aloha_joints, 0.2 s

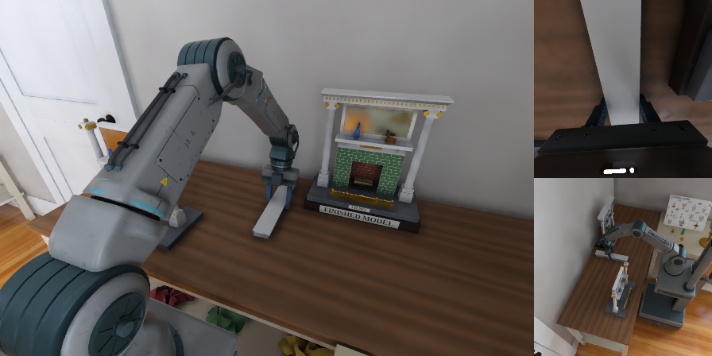R joints -2 54 -8 81 6 57 -9, 620 -35 18, -20 -1 -98, 3 -100 1, 52. Torso joints 528. Base. Camera -16 -258 525, 79 33 -52, 37 -93 -2
[-0.030, 0.938, -0.135, 1.410, 0.101, 1.000, -0.153, 0.47, 0.528, 0.000, 0.000, 0.000]

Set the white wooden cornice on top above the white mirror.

[-0.042, 0.906, -0.142, 1.407, 0.110, 1.045, -0.117, 0.38, 0.529, 0.000, 0.000, 0.000]
